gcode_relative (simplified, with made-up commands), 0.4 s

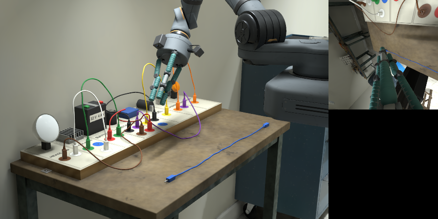R 499 52 178, -6 72 -70, 52 -57 -63, 23. Base. Camera -176 1340 585, 43 -85 -29, -89 -46 1

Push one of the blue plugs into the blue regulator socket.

G91 G1 X-78.4 Y32.7 Z-40.9 A7.8 B12.9 C-15.3 S23.4
